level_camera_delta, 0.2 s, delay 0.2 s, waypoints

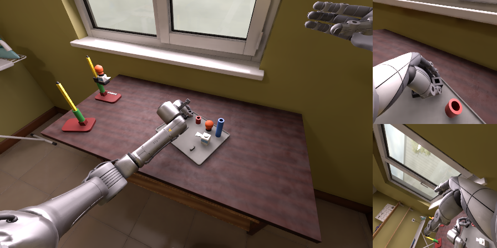R 281 82 375, -97 -8 21, 21 2 98, 104, tips 9 -10 133, 25 112 135, 7 113 135, -11 113 131. L 15 591 664, 61 74 27, 41 0 -91, 23, tips 15 -29 134, 26 -68 136, 7 -70 135, -11 -44 66. Base. Camera 622, 0 72 70, 100 0 0

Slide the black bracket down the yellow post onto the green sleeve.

R499500500500500500500 L496472500500500500486t502486497i499508498m500505498r500499496 B499499500
